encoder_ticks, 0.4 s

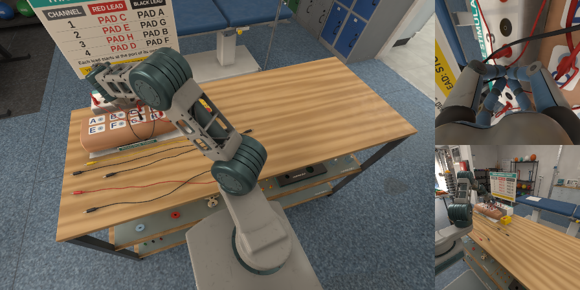R joints -4 -39 38 84 26 23 -108, 738 306 944, 64 5 -77, -54 74 -40, 11, tips 0 -17 156, 12 0 155, 0 13 155, -16 0 156. Torso joints 566. Base. Head -18 56. Camera 7 141 1526, 53 -17 -83, -31 -95 0
2001,1603,2480,3004,2340,2310,823,11,0,-17,156,12,0,155,0,13,155,-16,0,156,566,0,0,2048,1842,2683

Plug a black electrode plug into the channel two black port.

1995,1607,2488,2994,2342,2313,823,0,0,-12,154,8,0,153,0,9,153,-8,0,152,566,0,0,2048,1843,2683
